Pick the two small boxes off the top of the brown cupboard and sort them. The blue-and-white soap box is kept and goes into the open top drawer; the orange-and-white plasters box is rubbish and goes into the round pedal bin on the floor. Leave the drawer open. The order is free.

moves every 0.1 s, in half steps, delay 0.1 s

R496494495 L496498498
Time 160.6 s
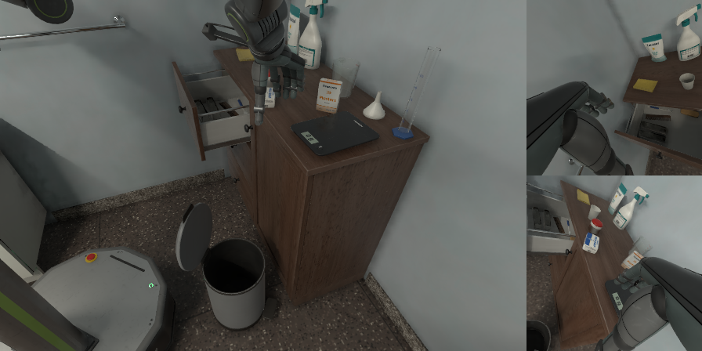C542 R502581403500600500539500592114t518487647i525624648m505625649r485625645l467623622e494481306 L407528524500600500461500408114t518513647i525376648m505376649r485375645l467377622e353540470

R498496504503506499500t500503501i500496501m500496500r500496500l500497501 L491498513504502497500
R501498516504514497500t500507501i500493501m500493500r500493500l500495503 L482498538508504493500
R503502533506522497500t500510501i500491500m500490500r500490500l500493504 L468502553512504490500
R505504546506528497500t500510500i500491500m500490500r500490500 L454508548514502490500
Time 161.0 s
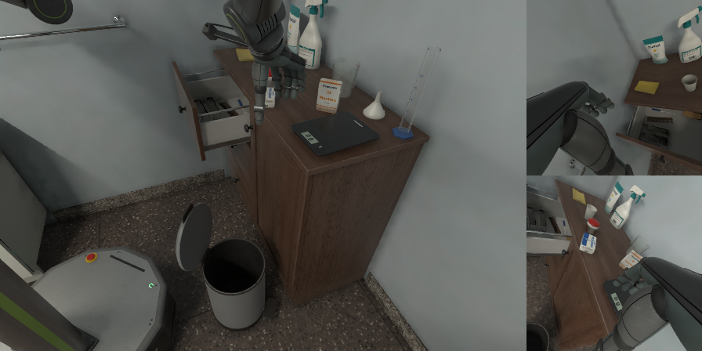C542 R503581404500600501543499590108t518493648i525618650m505619649r485619645l466619624e494485305 L406528528502600502460503408114t518513647i525376648m505376649r485375645l467377622e352540471

R507508556505530498500t500502500i500501500m500499500r500495500l501495502 L445516537514500491500
R508510563504532497500t500510501i500495501m500497500r500495500l500496502 L440518516514498494500
R508514572503532499500t500502500i500497500m500497500r500498500l500499501 L436518498514496498500
R508514579503532499500t500502499i500498499m500495500r500497500l499500500 L434518484516496499500
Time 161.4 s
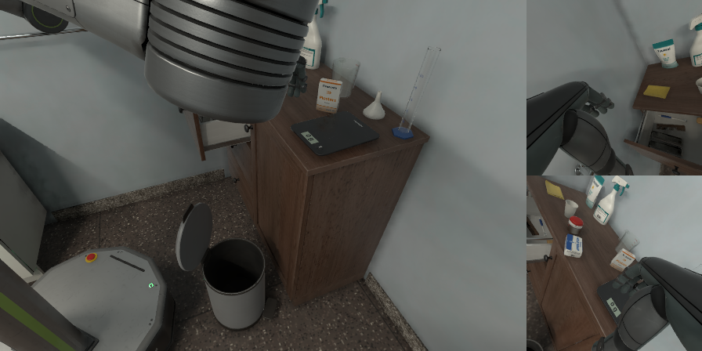C542 R505583414502600504559496581091t518503649i525611650m505613649r485610645l467611628e492513304 L398531534507599511460512409114t518513647i525376648m505375649r485375645l467377622e344547474

R509516586501532498500t500499499i500499499m500497500 L431516480515494501500
R508514592498534499500t500506500i500497500m500497500r500499500l500501500 L426514482513494500500
R506514600496536498500t500501500i500498500m500499500 L422510484513496500500
R503514607496540500500 L415510485512496502500
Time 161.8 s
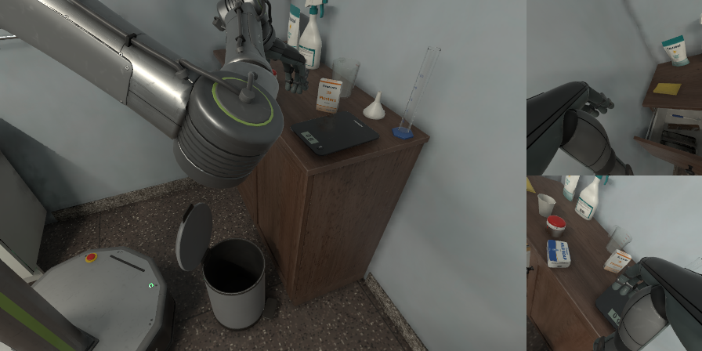C542 R507586429502600504573496568085t518505648i525608649m505608649r485609645l467610629e487545320 L386533532507598520463521410114t518513647i525376648m505375649r485375645l467377622e342556467

R500514613494542499500 L411510485512496502500
R499514619493546501500 L405510480512494502500
R496512624491546500500 L405510475512494502500
R492512627489548499500 L415508473511494501500
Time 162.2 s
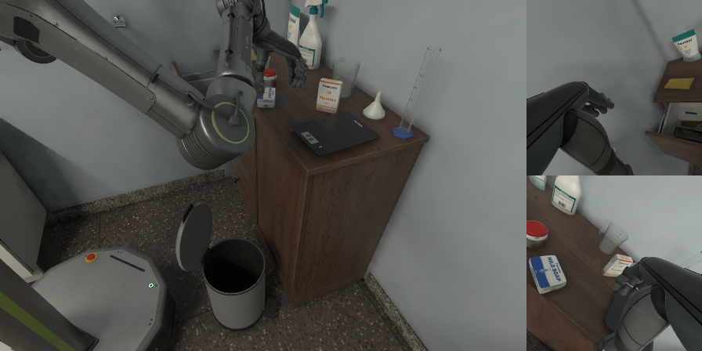C542 R508589448501600500588499548087t518504648i525608649m505608649r485609645l467611628e477567352 L372535530506596528465528411114t518513647i525376648m505375649r485375645l467377622e336565463

R488510627488546498500 L430506475508496502500
R484508622486546497500 L455502483
R481506619485546494500
R477504614485546494500
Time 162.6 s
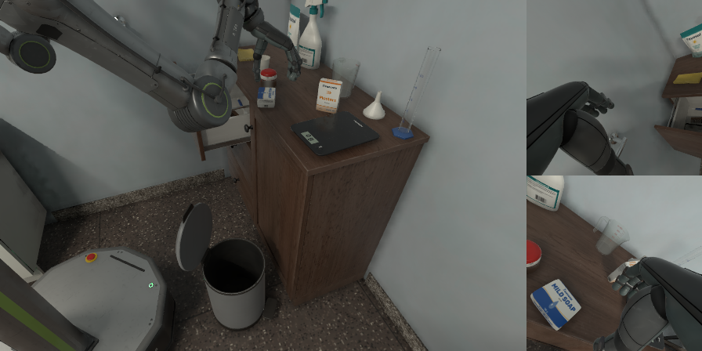C542 R506591469499600493597503522087t518504648i525608649m505608649r485609645l467611628e464573387 L361536526505594533467533411114t518513647i525376648m505375649r485375645l467377622e332570459

R473508608485544494500
R473524585488536494500 L499498497
R477538558490526493500
R486534527494514495500
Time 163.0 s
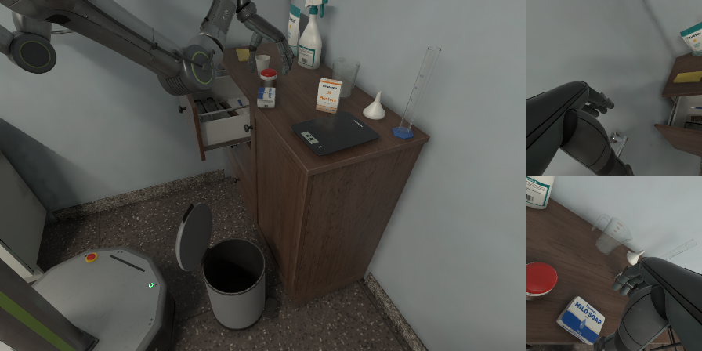C542 R502594487498599484600502498087t518504648i525608649m505608649r485609645l467611628e453566415 L361537527504595532467532411114t518513647i525376648m505375649r485375645l467377622e332570459

hold
hold
hold
hold
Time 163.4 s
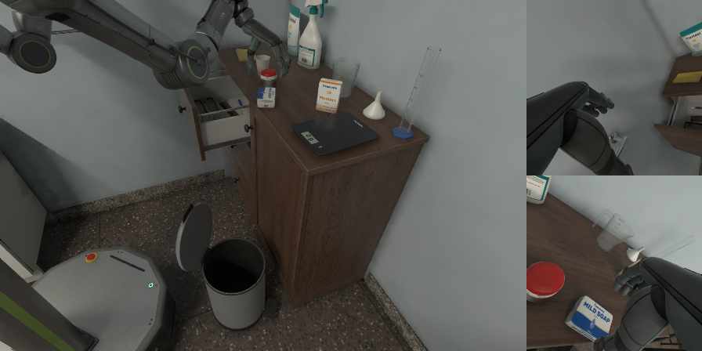C542 R501597489499598482600500494087t518504648i525608649m505608649r485609645l467611628e449565420 L361536526504595532467532411114t518513647i525376648m505375649r485375645l467377622e332570459

R498498499
hold
L496498498
R497496496 L495496497
R497494496 L493496496
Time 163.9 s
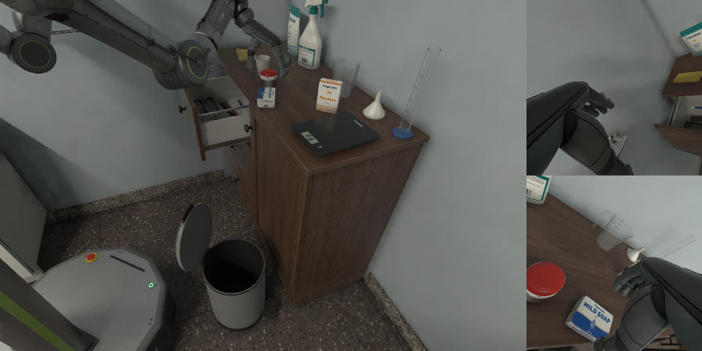C542 R501597489499598483600500494087t518504648i525608649m505608649r485609645l467611628e449565420 L361536526504595532467532411114t518513647i525376648m505375649r485375645l467377622e332570459

hold
hold
hold
R496500498
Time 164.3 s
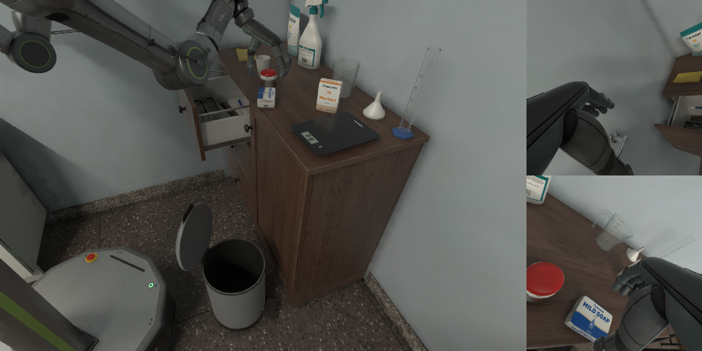C542 R501597489499598483600500494087t518504648i525608649m505608649r485609645l467611628e449565419 L360536526504595532467532411114t518513647i525376648m505375649r485375645l467377622e332570459

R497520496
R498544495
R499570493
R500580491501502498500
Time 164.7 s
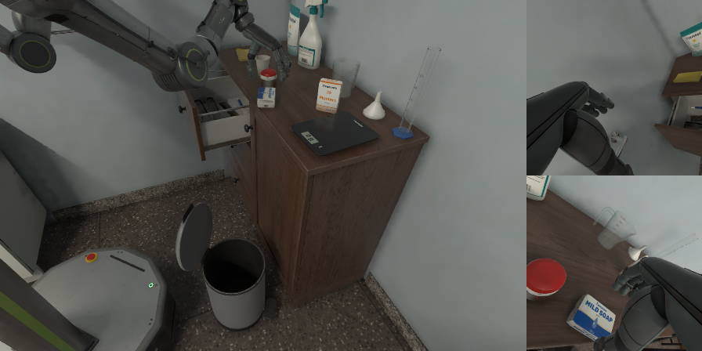C542 R501601489499598483600500494087t518504648i525608649m505608649r485609645l467611628e448566419 L360536526504595532467532411114t518513647i525376648m505375649r485375645l467377622e332570459

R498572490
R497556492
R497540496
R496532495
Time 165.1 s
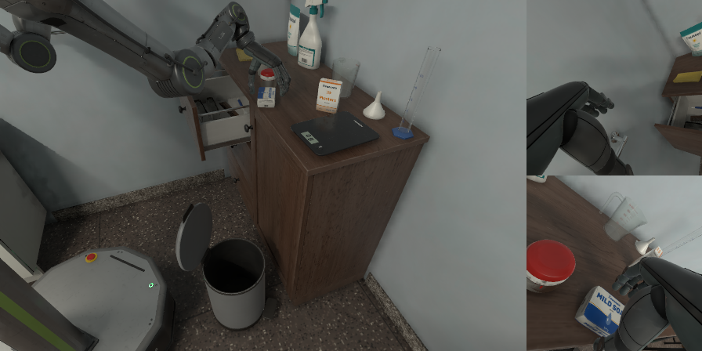C542 R501614487499598483600500493087t518504648i525608649m505608649r485609645l467611628e446569417 L360536526504595532467532411114t518513647i525376648m505375649r485375645l467377622e332570459

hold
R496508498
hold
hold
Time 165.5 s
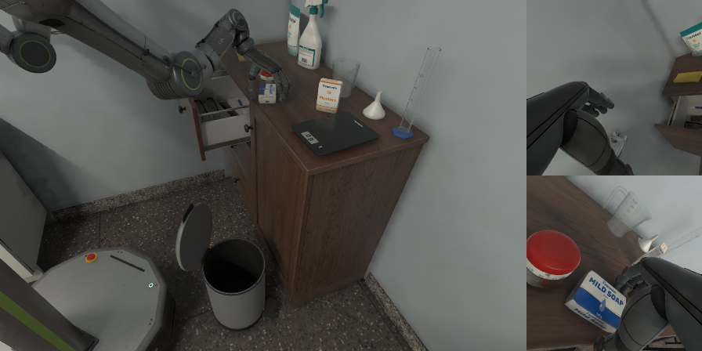C542 R501617487499599483600500493087t518504648i525608649m505608649r485609645l467611628e445570416 L360536526504595532467532411114t518513647i525376648m505375649r485375645l467377622e332570459

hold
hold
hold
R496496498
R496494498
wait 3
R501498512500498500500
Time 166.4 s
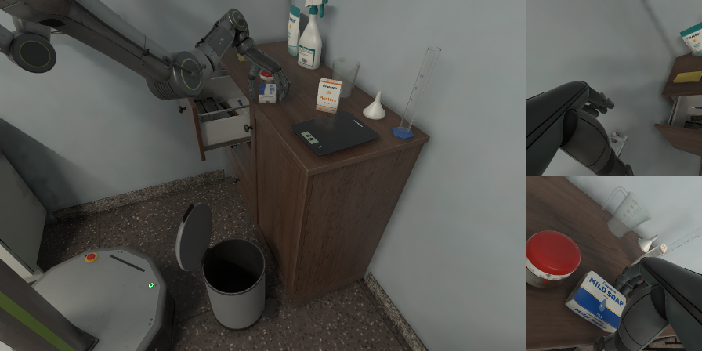C542 R501617487499599483600500493087t518504648i525608649m505608649r485609645l467611628e445570416 L360536526504595532467532411114t518513647i525376648m505375649r485375645l467377622e332570459

R505498525500496500500
R506498537500494500500
R506498537
R502496526500496500500
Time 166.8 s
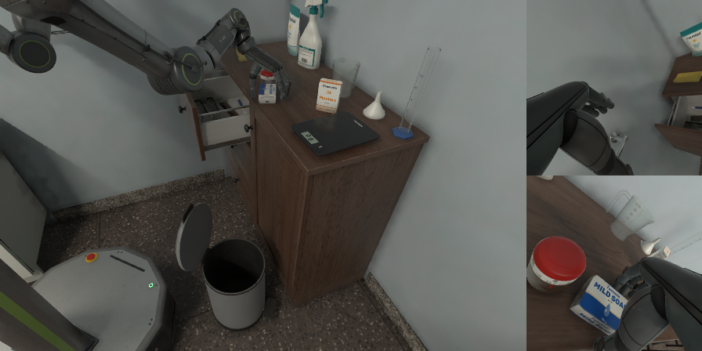C542 R502617491499598483600500495087t518504648i525608649m505608649r485609645l467611628e445567419 L360536526504595532467532411114t518513647i525376648m505375649r485375645l467377622e332570459

R501496512
hold
hold
hold
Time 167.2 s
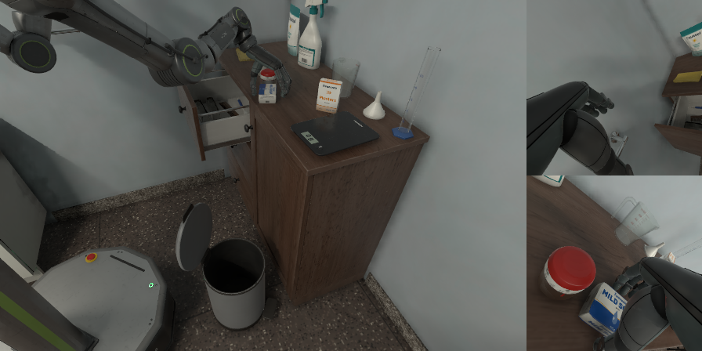C542 R503617494499598482600500497087t518504648i525608649m505608649r485609645l467611628e445564422 L360536526504595532467532411114t518513647i525376648m505375649r485375645l467377622e332570459

hold
Rt500504500i500496500m500497500r500497500l500492502
Rt500505500i500495500m500495500r500495500l500491502
Rt500505500i500495500m500495500r500495500l500493501
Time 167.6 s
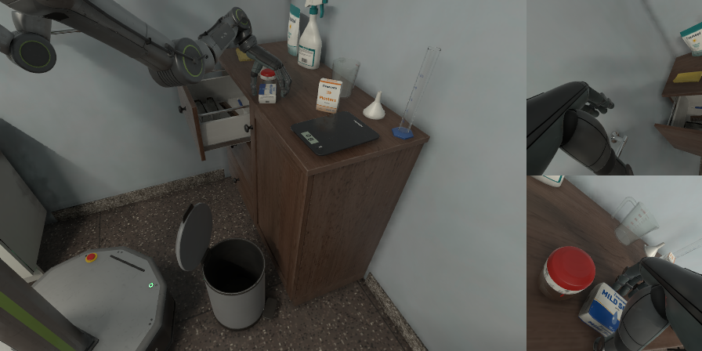C542 R503617494499598483600500497083t518506648i525606649m505606649r485607645l467605630e445565422 L360536526504595532467532411114t518513647i525376648m505375649r485375645l467377622e332570459

Rt500505500i500495500m500495500r500495500l500496500
Rt500505500i500495500m500495500r500495500l500496500
Rt500504500i500495500m500495500r500495500l500496500
Rt500504500i500495500m500495500r500495500l500496500
